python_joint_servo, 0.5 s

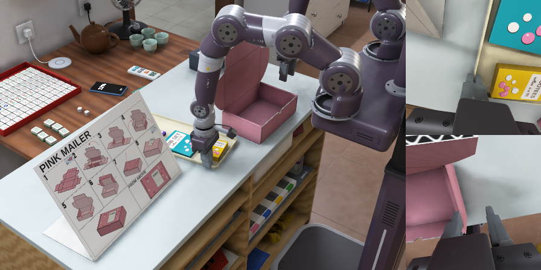R joints -4 29 28 112 -1 11 7, 380 -165 121, 1 0 -100, -4 -100 0, 44. L joints 21 57 17 97 1 13 -14, 397 318 22, -6 -3 -100, 15 -99 2, 3. Torso joints 785. Base. Camera -316 1322 1074, 47 -64 -61, -81 -59 -1
right.servo_j([-0.075, 0.513, 0.483, 1.950, -0.018, 0.185, 0.130])
right.gripper.move(0.044)
left.servo_j([0.370, 0.988, 0.303, 1.685, 0.021, 0.231, -0.244])
left.gripper.move(0.003)
torso.move(0.785)
base.move(0.000, 0.000, 0.000)

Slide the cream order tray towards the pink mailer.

right.servo_j([-0.076, 0.513, 0.482, 1.950, -0.022, 0.186, 0.134])
left.servo_j([0.569, 0.926, 0.385, 1.824, 0.022, 0.193, -0.555])
left.gripper.move(0.000)
